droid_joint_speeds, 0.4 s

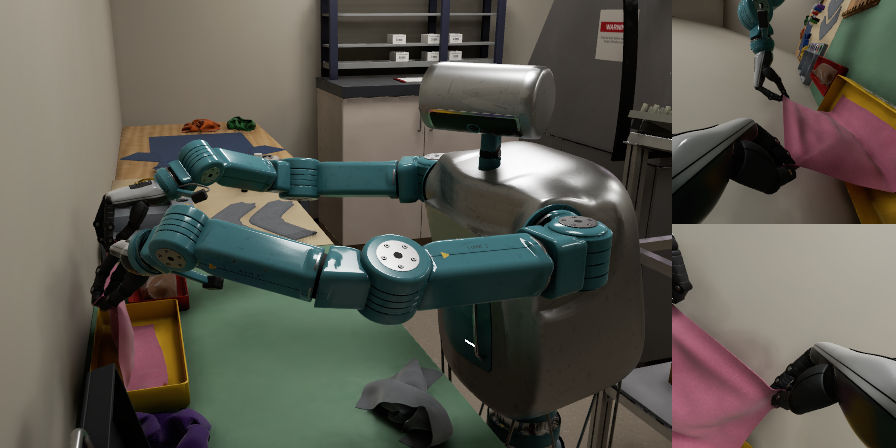R joints 99 30 -67 72 44 -56 43, 776 -183 187, 41 10 -91, 91 4 42, 0, tips 14 41 125, 24 49 125, 3 50 126. L joints 103 10 -65 37 102 -49 -69, 779 46 173, 54 -17 -82, -18 93 -31, 0, tips 16 -44 122, 21 -54 125, 4 -53 125. Torso joints 191. Base. Camera 701 1020 589, -27 -91 -31, -96 28 0

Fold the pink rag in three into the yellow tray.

[-0.03, -0.04, -0.02, -0.09, -0.02, 0.08, -0.01, 0.99, 0.000, 0.000, 0.000, 0.000, 0.000, 0.000, 0.000, 0.000, 0.000, -0.03, -0.07, 0.04, -0.14, 0.02, 0.01, -0.13, 1.00, 0.000, 0.000, 0.000, 0.000, 0.000, 0.000, 0.000, 0.000, 0.000, 0.000, 0.000, 0.000, 0.000]
